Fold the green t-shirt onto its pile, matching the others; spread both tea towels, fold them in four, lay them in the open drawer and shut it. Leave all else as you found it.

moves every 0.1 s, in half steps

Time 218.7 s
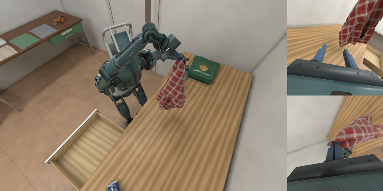C555 R545612378573569504434571477003e450626373 L579716438496527404401487500055e531729539

R503510476498524496500 L481506473502504498500
R505508478498524496500 L483506473502504496500
R505508478500524496500 L483506473502504496500
R505510476500524498500 L483506473
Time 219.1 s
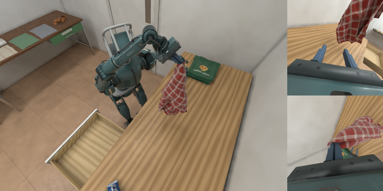C555 R546614373574567491433573487003e447624373 L575718432494528404401489503055e534728539

R503510476498524498500 L485506473502504498500
R503510478498524496500 L483506473502504498500e518496493
R503508476498524496500 L483506471502504496500
R503508476498524496500 L483506471500504496500
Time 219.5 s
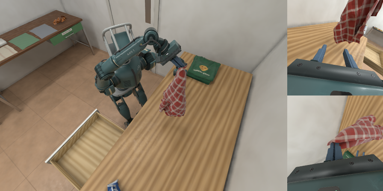C555 R547616369573565479433574497003e446623374 L573719427492529405401490505055e538726538

R503510476498524496500 L483506473500504496500
R505510478500524496500 L483506473502504498500
R503510478500524498500 L483506473502504498500e526474499
R503510478498524498500 L483508473502504498500e530462501
